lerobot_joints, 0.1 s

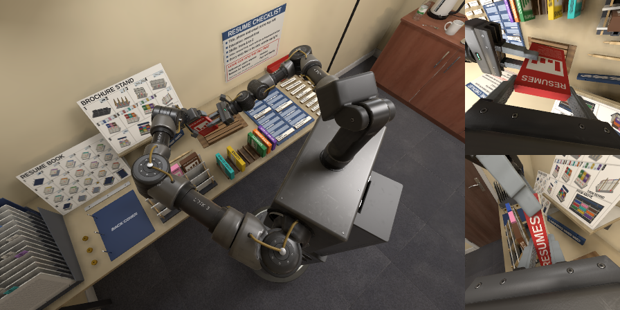R joints 74 50 -100 113 -4 -19 -106, 591 -137 333, 60 67 -43, 76 -64 7, 24. L joints 96 6 -102 71 -42 17 129, 627 -90 381, 10 -61 -79, 60 67 -44, 95. Torso joints 920. Base. Camera 120 348 1184, 28 -40 -87, -85 -53 -3
{"right_j1.pos": 73.8, "right_j2.pos": 50.4, "right_j3.pos": -100.3, "right_j4.pos": 113.1, "right_j5.pos": -4.3, "right_j6.pos": -19.0, "right_j7.pos": -106.1, "right_grip.pos": 22, "left_j1.pos": 95.8, "left_j2.pos": 6.1, "left_j3.pos": -102.4, "left_j4.pos": 71.4, "left_j5.pos": -42.2, "left_j6.pos": 16.5, "left_j7.pos": 128.9, "left_grip.pos": 86, "t1.pos": 920.3, "forward.pos": 0.0, "left.pos": 0.0, "turn_left.pos": 0.0}

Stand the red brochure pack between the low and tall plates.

{"right_j1.pos": 73.9, "right_j2.pos": 50.4, "right_j3.pos": -100.3, "right_j4.pos": 113.1, "right_j5.pos": -4.4, "right_j6.pos": -19.0, "right_j7.pos": -105.9, "right_grip.pos": 40, "left_j1.pos": 95.7, "left_j2.pos": 6.2, "left_j3.pos": -102.4, "left_j4.pos": 71.4, "left_j5.pos": -42.2, "left_j6.pos": 16.5, "left_j7.pos": 128.9, "left_grip.pos": 77, "t1.pos": 920.4, "forward.pos": 0.0, "left.pos": 0.0, "turn_left.pos": 0.0}
